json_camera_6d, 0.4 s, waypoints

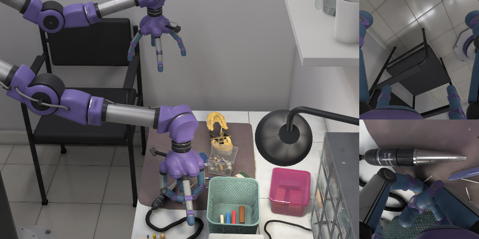R 9 255 1700, 2 92 38, 99 -8 14, 0, tips 0 -3 164, -26 0 113, 0 10 165, -146 0 157. L -93 -265 2233, 2 82 57, 16 56 -81, 195, tips 0 110 179, 110 0 179, 0 -110 179, -110 0 179. Camera 1186, -2 -82 -57
{"right": {"position": [0.009, 0.255, 1.700], "rotation": [-0.163, -0.372, 0.914, 0.986, -0.080, 0.144], "gripper": 0.000, "thumb": [0.000, -0.003, 0.164], "index": [-0.026, 0.000, 0.113], "middle": [0.000, 0.010, 0.165], "ring": [-0.146, 0.000, 0.157]}, "left": {"position": [-0.093, -0.265, 2.233], "rotation": [0.987, -0.107, 0.119, 0.159, 0.562, -0.812], "gripper": 0.195, "thumb": [0.000, 0.110, 0.179], "index": [0.110, 0.000, 0.179], "middle": [0.000, -0.110, 0.179], "ring": [-0.110, 0.000, 0.179]}}

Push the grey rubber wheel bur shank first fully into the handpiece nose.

{"right": {"position": [0.009, 0.253, 1.698], "rotation": [-0.163, -0.373, 0.914, 0.986, -0.080, 0.143], "gripper": 0.000, "thumb": [0.000, 0.000, 0.161], "index": [-0.026, 0.000, 0.113], "middle": [0.000, 0.007, 0.163], "ring": [-0.146, 0.000, 0.157]}, "left": {"position": [-0.093, -0.265, 2.233], "rotation": [0.987, -0.107, 0.119, 0.159, 0.562, -0.812], "gripper": 0.195, "thumb": [0.000, 0.110, 0.179], "index": [0.110, 0.000, 0.179], "middle": [0.000, -0.110, 0.179], "ring": [-0.110, 0.000, 0.179]}}
